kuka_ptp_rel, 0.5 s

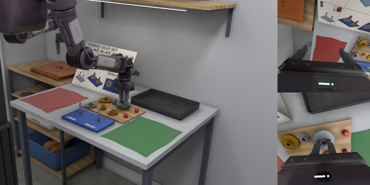R joints 17 2 2 60 -7 -77 19, 527 -244 52, 0 0 -100, -25 -97 0, 24. L joints 30 -3 9 70 -34 -102 28, 591 212 230, 0 0 -100, 0 -100 0, 110. Torso joints 945. Base. Camera -752 -1012 674, 83 44 -36, 48 -87 5

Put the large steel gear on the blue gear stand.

R: PTP_REL {A1 -16.25, A2 -1.83, A3 -5.37, A4 26.41, A5 1.90, A6 -10.22, A7 4.11}
R: GRIP(11.9)
L: PTP_REL {A1 0.21, A2 0.09, A3 -0.13, A4 -0.42, A5 0.09, A6 0.16, A7 0.03}
